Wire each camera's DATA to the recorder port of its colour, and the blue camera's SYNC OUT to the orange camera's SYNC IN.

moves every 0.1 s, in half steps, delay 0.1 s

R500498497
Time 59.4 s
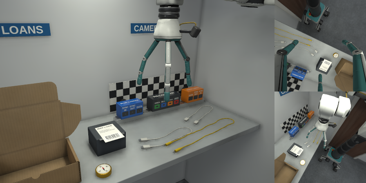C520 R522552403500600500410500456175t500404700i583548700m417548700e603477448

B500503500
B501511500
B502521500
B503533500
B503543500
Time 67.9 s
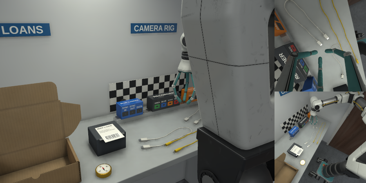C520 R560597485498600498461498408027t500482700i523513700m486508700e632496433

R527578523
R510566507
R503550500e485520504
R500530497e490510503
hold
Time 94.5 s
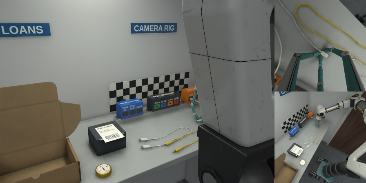C520 R581620484499600500422499438011t500492700i521507700m496503701e640503427

R496470498500506500500
R491458502500518500500i490501498m497500497
R486454505500532500500i485501497m494500497
R479462505500544500500i481501496m493501497e492486509
R473468507500550500500i483498496m500501498e487492510
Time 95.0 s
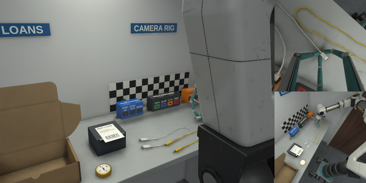C520 R580615484498600500415499447012t500492700i514512700m489502699e641502427

R470476510500550500500t500499500i488493496m508503500e479492515
R467478512500550500500i496487497m516504501e478500514
R465484513500550500500e473500517
R464486512500552500500e475508513
R465486513500552500500e474506515
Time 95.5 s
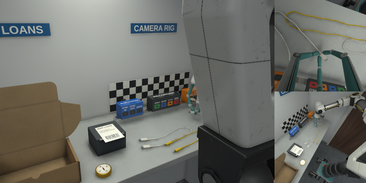C520 R574611487498600500402498478012t500490700i516507700m491504701e637501430

R464488512500552500500e472508513
R464488512500552500500e472506513
R464490512500552500500e472506513
R464490512502552499500e471504514
R465488513502552499500e471502514
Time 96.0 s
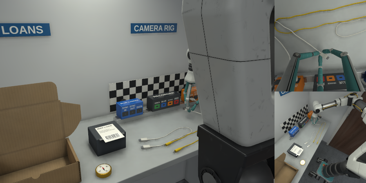C520 R567609490499600500401499514012t500490700i517506700m492505702e631502433

R465488513502552499500
R466490515501552502500
R465490516501550502500
R465492516501550502500
R465496521500548500500
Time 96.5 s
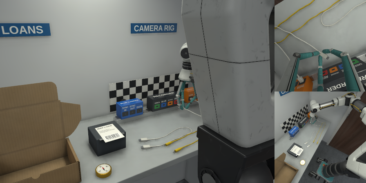C520 R560608494499600501412498548012t500490700i517506700m492505702e625502435

R463500525500546500500
R467504529500536500500
R471506529
R480506520
R488502511
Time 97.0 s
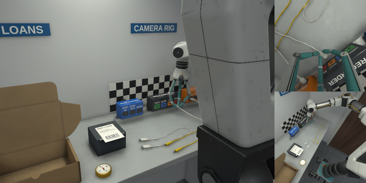C520 R554609499499600501427499568012t500490700i517505700m492506702e617505438

hold
hold
hold
R510504487e510496497
R522514476
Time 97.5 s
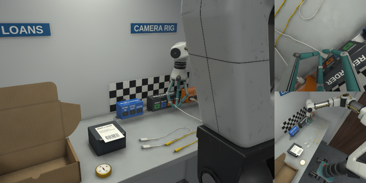C520 R553609500499600502427498569012t500490700i517505700m492506702e617505438

R532530469
R532546469
R525550477
R515544486
R507528492
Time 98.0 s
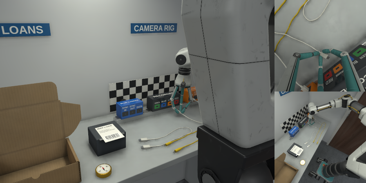C520 R559617496499600502427498569012t500490700i517505700m492506702e621507437

hold
hold
hold
hold
Rt500489500i509505500m497502500
Rt500490498i513507499m496503500
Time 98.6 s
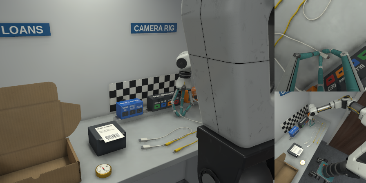C520 R559619496499600502427498569012t500490700i517505700m492506702e621508436

Rt500491498i512507499m494503500
Rt500496500i506505500m496501500
Rt500500502i497502501m499499499
Rt500502501i495500500m500499498
Rt500503500i495500500
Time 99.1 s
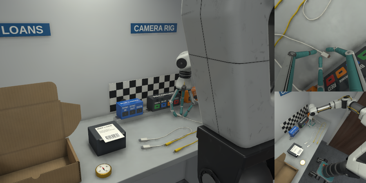C520 R559619496499600502427498569031t500479700i528514700m487508701e621508436

Rt500502500i497500500
hold
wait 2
R499498498500488500500
R499498498500478500500
R497500500500468500500
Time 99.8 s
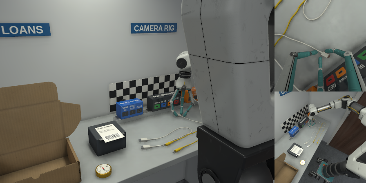C520 R559619496499600501426498567027t500482700i524513699m487508700e621508436

R497500500500466500500
R497502500502466499500
R497500500502468499500
R499500498
R499498498500488500500
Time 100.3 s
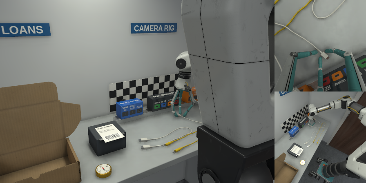C520 R559620496499600502413498549027t500482700i524513699m487508700e620509437

hold
hold
hold
hold
Rt500509500i492495500m508495500
hold
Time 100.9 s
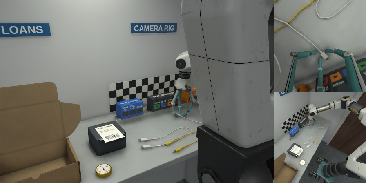C520 R559620496499600501411498546027t500482700i523513699m487508700e620509437

hold
Ri495498500m504498499
Ri492498499m506498498
Ri490497498m509498497
Ri488497497m511498496
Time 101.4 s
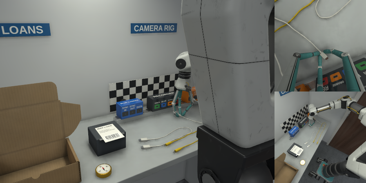C520 R559620496499600501411498546012t500491700i517509700m492503700e620509437

Ri487497496m513499495
Ri485497495m515499494
hold
hold
hold
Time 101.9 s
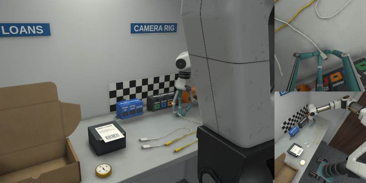C520 R559620496499600501411498546011t500491700i517511700m493502699e620509437

hold
R498484497500502500500
R496472498500506500500e500486503
R490456503500518500500e496480505
R483450508500528500500
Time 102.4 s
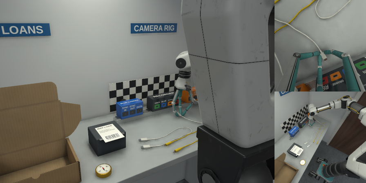C520 R558618496499600501412498547011t500491700i516512700m494501699e620507437

R475450513500534500500
R470456517500534500500
R472466516500528500500
R475474513
R483484508
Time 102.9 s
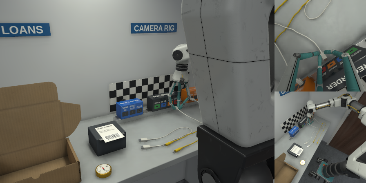C520 R554610500499600501423498564011t500491700i516512700m494501699e617504439

R491490504502504499500
hold
hold
hold
hold
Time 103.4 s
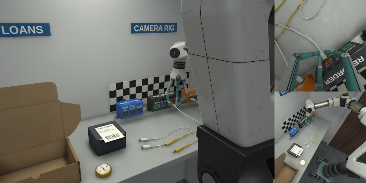C520 R552609501500600502425498566011t500491700i516512700m494501699e615504439

R496496501500484500500
R494496505500472500500
R495496506500472500500
R495496504500482500500
hold
hold
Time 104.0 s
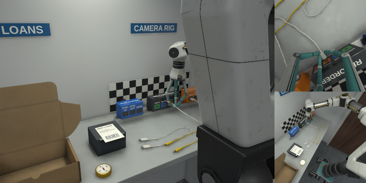C520 R552609502499600501417499556011t500490700i516512700m494501699e614505439

Rt500502500i499494499m501505502
Rt500503499i498491498m502507502
R498498497503500500500t500504499i497490497m503510502
R496500498505500504500i493492497m506510501
R493500498508498504500t500503499i488496497m507510499
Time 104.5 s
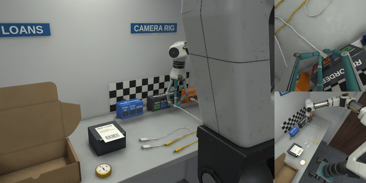C520 R552609502499600502417498556011t500492700i520505699m493504701e615505439

R493500500508498504500i484500497m507507498
R493500500508498504500
R492500503508500504500
R492498503508502507500t500497501i494502499m502497497
R495498504510508510500t500495501i492502498m503496495
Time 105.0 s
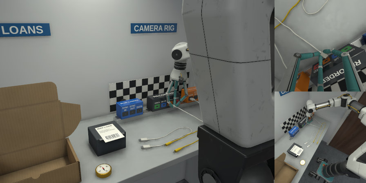C520 R551609502496600508417492555010t500493699i518509700m493504701e618505438

R500496503512514513500t500494501i490501497m503496495
R504496502514518515500i488499497m505501497e539500486
R504496499515520514500t500502500i488496497m506505500
R503498498514522512500t500505499i489494497m508510502
R500496497512518509500
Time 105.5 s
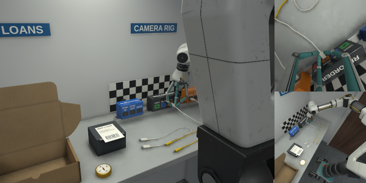C520 R551609504489598517424480562013t500487701i515510700m492499698e626505435

Rt500505499i500498500m503504502
Rt500507498i499497499m505506500
Rt500510497i497496498m506508499
Rt500512496i494496498m508509499
Rt500513495i491495497m508510498
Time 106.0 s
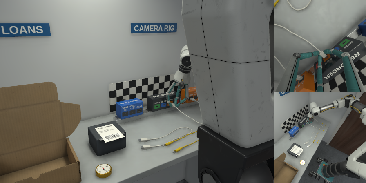C520 R551609504488597522429476566012t500490700i518510700m493503700e628506434

Rt500513495i488494496m509509498
R496496498
R496496495503500500500
R498496494
R498498494
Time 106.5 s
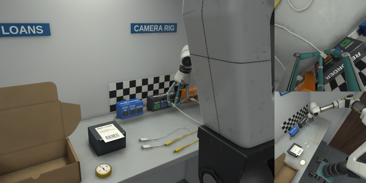C520 R552609503488597522429476566012t500494699i518512700m493506700e628506434

hold
hold
hold
R496498495
R497498492
R500498493
